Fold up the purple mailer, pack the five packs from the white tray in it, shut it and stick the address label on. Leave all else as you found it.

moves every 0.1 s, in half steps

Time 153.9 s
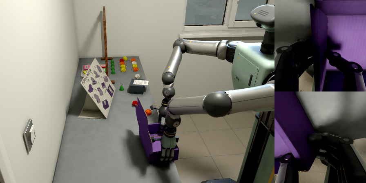C530 R542742563487596475514527595006t500476649i523490630m500500639r477494636e573638644 L539740502487599499486500599015t500517643i523483645m500485645r477486645e577626450

L502520484t500480491
L502524484m500509497r500508497
L502524484492498497500
L502524484486498496500
L502524486482498496500
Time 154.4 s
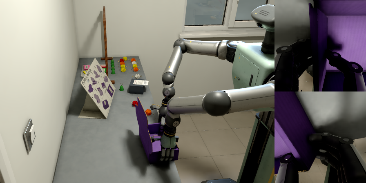C530 R542742563487596475514527595006t500476649i523490630m500500639r477494636e572638644 L539740502487599496485502599015t500517642i523482645m500484645r477486645e576626452

L502524486482498496500
L502524484482498496500
L502524484482498496500
hold
L502522482494498499500
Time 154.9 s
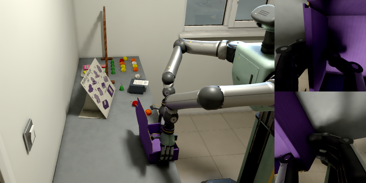C530 R542742564487596475514527595006t500476649i523490630m500499639r477494636e572638644 L539741503490598484484515598013t500514640i523481645m500484645r477486645e574627462

hold
hold
hold
hold
hold
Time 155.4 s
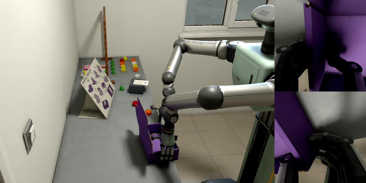C530 R542742564487596475514527595006t500476649i523490630m500499639r477494636e572638644 L539741503489598483484515597011t500513640i523482645m500484645r477486645e574627462

hold
hold
hold
hold
hold
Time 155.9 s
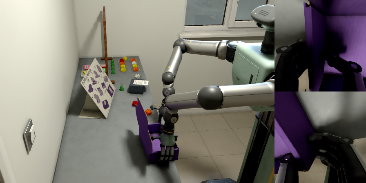C530 R542742564487596475514527595006t500476649i523490630m500499639r477494636e572638644 L539741502489598483484515597009t500511639i523482645m500485645r477486645e574627462

hold
hold
hold
hold
hold
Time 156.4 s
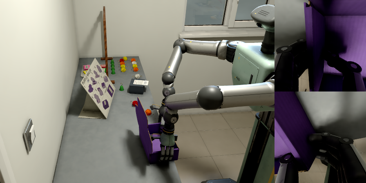C530 R542742564487596475514527595006t500476649i523490630m500499639r477494636e572638644 L539741502489598483484516597008t500511639i523483645m500485645r477487645e574627462

hold
hold
hold
Lt500488496i500509497m500509497r500508497
hold
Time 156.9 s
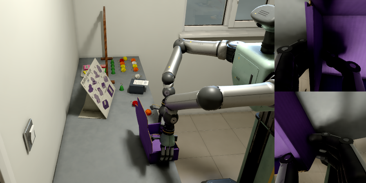C530 R542742564487596475514527595006t500476649i523490630m500499639r477494636e572638644 L539742502490598482483516597004t500508638i523484645m500486645r477488644e574627462

hold
L501508488504500500500t500487495i500508498r500507498
L501502488510500501500
L502498486514500502500
L502494486518500504500
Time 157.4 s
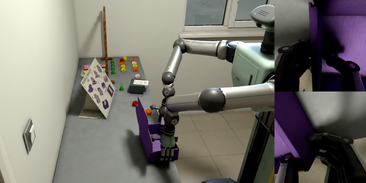C530 R542742564487596475514527595006t500476649i523490630m500499639r477494636e573638644 L539742502489599487483511598004t500509640i523486645m500487645r477489644e575627457

L501494488518500504500t500485493
L503496488518498504500t500484492r500506498
L503498488518498504500t500482491i500508498m500508498r500507498
L501498488518500504500i500507498e520498454
L501500488518500504500t500481490r500508497e522500452
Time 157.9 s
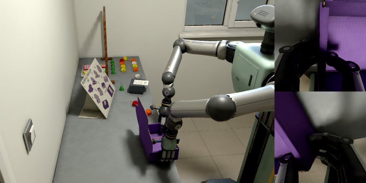C530 R542742564487596475514527595006t500476649i523490630m500499639r477494636e573638645 L539740501485599505483492598004t500511642i523487645m500488645r477490645e580627444

L501500488518500504500
L501500488516500504500t500480489
L501500490512500503500m500507497
Lt500479488r500507498
hold
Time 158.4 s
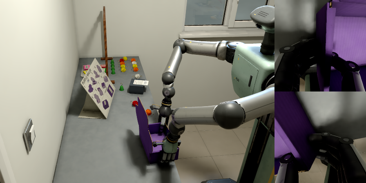C530 R542742564487596475514527595006t500476649i523490630m500500639r477494636e573639645 L539740501482597517484480597005t500512642i523488645m500489645r477490645e584628435

hold
R497498508 L499490496498500500500
R493490509 L492484503494500499500
R484488518500506500500 L472486517490502499500t500478487i500505498m500506498
R474492529500508500500 L456492529486502496500
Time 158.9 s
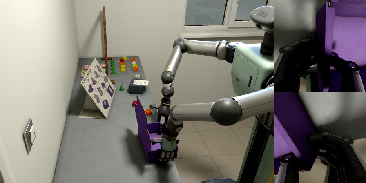C530 R540741565487596475515526595006t500477649i523490630m500500640r477494636e573638646 L536738503483598513485484598005t500511642i523487645m500488645r477489645e581626440

R467496536500510500500 L449496534484502496500
R465498538500510502500i500498499 L447500534484502496500
R467500536500510502500i500497499 L450502530484502496500
R472504533500510500500 L454502527484502496500
R483510522i500496498 L472508515
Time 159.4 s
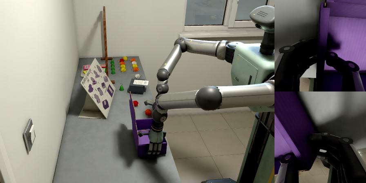C530 R532741573485596476522527594006t500477649i523490630m500500640r477494636e575637649 L524739512488599500487498599004t500510641i523487645m500488645r477488646e573628465

R497514510 L492514501i500505499r500510496
R502508502502502500500i500496497 L501510492500500502500
R502508502
hold
hold
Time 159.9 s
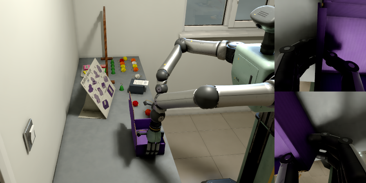C530 R530742574484596476523527593006t500476649i523489630m500500639r477494636e575638649 L521741513488599498488501599004t500509641i523487645m500487646r477488646e573629468

E491499
L501500494 E468495
E435489
E406484
E390482
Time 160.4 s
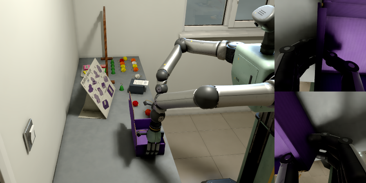C530 R530742574484596476523527593006t500476649i523489630m500500639r477494636e575638649 L521741513488599498488501599004t500509641i523487645m500487646r477488646e573630468

E395483
E419487
hold
hold
hold
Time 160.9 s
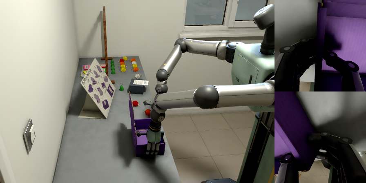C530 R530742574484596476523527593006t500476649i523489630m500500639r477494636e575638649 L521741513488599498488501599004t500509641i523487645m500487646r477488646e573630468

Lt500480487
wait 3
Rt500509498i500501500m500495498 Lt500487493i500503499m500505498r500507497
R502506504t500502500i500500499m500499500 Lt500498499i500501500m500501500r500501500
Rt500499500i500501500m500501500r500501500 Lt500501500i500499500m500499500r500499500
hold
Rt500500499i500502501m500502500r500502500 Lt500500499i500499500m500499500r500499500
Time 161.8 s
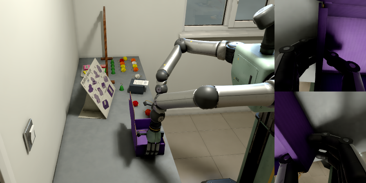C530 R530743575485596477524527593009t500473649i523489629m500500639r477495636e575638648 L521741513488599498488501599007t500511642i523486646m500486646r477487646e573630468

Rt500500499 Li500498500m500498500r500499500
Rt500499498i500509505m500507502r500508503 Lt500503500i500495500m500496500r500496500
Rt500500497i500520512m500515505r500517508 Lt500511501i500491500m500491500r500490500
Rt500499496i500525513m500520506r500522509 Lt500519503i500488501m500488501r500487501
Rt500497495i500526510m500521505r500523507 Lt500525503i500487501m500486501r500486501
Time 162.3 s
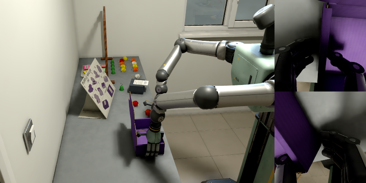C530 R530743575485596477524526593027t500472646i523510641m500516644r477513643e575638649 L521741513488599497487501599029t500523643i523476646m500477646r477477647e573629467

Rt500494497i500524507m500519503r500521504 Lt500516502i500490500m500489500r500489500
Rt500494499i500520504m500514502r500516502 Lt500508501i500493500m500493500
Ri500512502m500508501 Lt500501500
Rt500498501r500509501 Lr500498500
Ri500502500m500503500r500508501
Rm500503500r500508501
R503500501m500503500r500509501 L502500499
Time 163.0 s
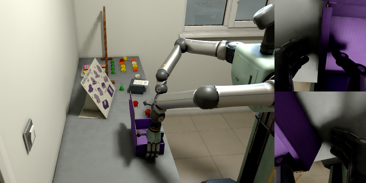C530 R530743575485596477524526593049t500465645i523532646m500532646r477529646e575638648 L521741513488599498487501599049t500535645i523468646m500468646r477468646e573629467

hold
R503498501m500501500r500509502
hold
Rm500499500r500508502
R503500501
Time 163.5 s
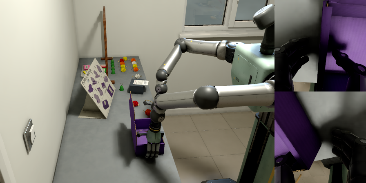C530 R530742575485596477524526593050t500466645i523532646m500533646r477533647e575638649 L521741513488599498487501599049t500534645i523468646m500468646r477468646e573630467

R503490501 L502490499
R504470500 L504470500
R506446499r500501500 L506446499
R509422500r500495499e506460511 L509424500
R513406502500506500500r500494499e510452515 L515408499500496500500e501472497
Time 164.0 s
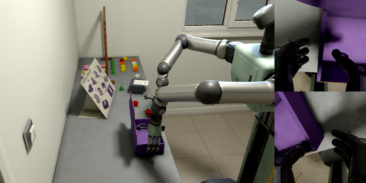C530 R531729575484596477525526593050t500465645i523532646m500533647r477536647e577632651 L522728513487599497487501599049t500534645i523468646m500468646r477468646e574622465

R517398511501520497500 L526396497503488501500e515436469
R520402521502540495500 L544394492509474504500
R524426530503566494500 L567404486516450509500
R525450537502584492500 L585418476521434509500
R524460539503588489500e503478501 L585426460519428506500
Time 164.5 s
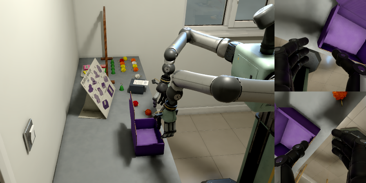C530 R537709584480597488571523567050t500465645i523532646m500533647r477533647e582623657 L538703509481598503449487585049t500534645i523468646m500468646r477468646e581608447

R524462539503590489500e499458494 L582428446513428499500e551450431
R524464539503590489500e499436485 L576436431508432493500e556436444
R525464541501588490500e503430485 L571440422505436488500e562436447
R525466541500588491500e509438491 L570442416503440485500e569438451
R525470541498590492500e515446494 L569440414503440485500e575446450
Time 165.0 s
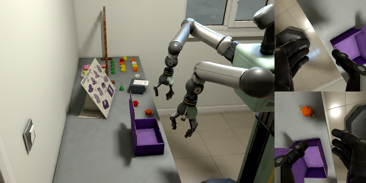C530 R543700596486599504598515491050t500465645i523532646m500533647r477533647e584608655 L557686489487599499409488539049t500534645i523467646m500468646r477468646e598593429

R524472544495590491500e519466506 L569440414503438485500e582450450
R524474544493588492500e523486517 L569442414503438485500e584464449
R523476547493590492500e529486520 L569440414503438485500e592468452
R523478547493590495500e534492525 L559450429504448486500e579480461
R524478544493588495500e536506533 L533474461502472492500
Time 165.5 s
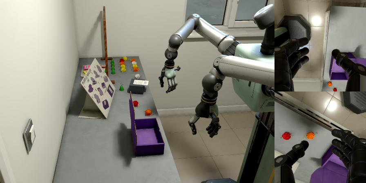C530 R549694607495600505565507425050t500465645i523532646m500533647r477533647e593603661 L573672469498600499400498491049t500534645i523467646m500468646r477468646e622584415

R524478544493588495500e537516534
R522480547491590496500e543522536
R519484542494574497500e537520530 L499498503499500498500
R515490524496542497500e519510514 L503498501
hold
